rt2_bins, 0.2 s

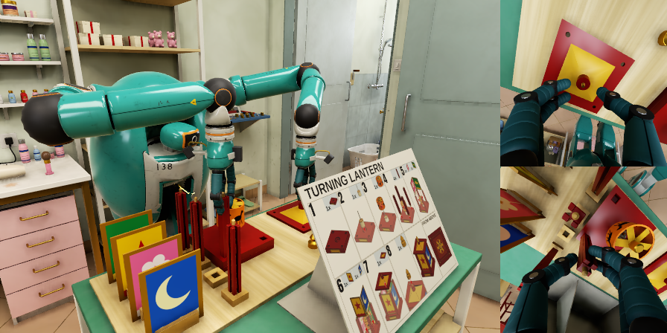R 471 -59 171, 1 0 -100, -65 76 -1, 17, tips 0 -17 146, 12 15 147, -12 17 146. L 413 281 92, 0 0 -100, 37 -93 0, 38, tips 0 28 145, 12 -27 147, -12 -27 146. Base. Camera 1000 -416 459, -74 61 -30, 64 77 -1

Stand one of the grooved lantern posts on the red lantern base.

0 128 128 128 128 128 128 207 128 126 128 128 131 128 128 131 128 128 128 128 128 128 128 179 128 128 128 128 128 128 128 128 128 128 128 128
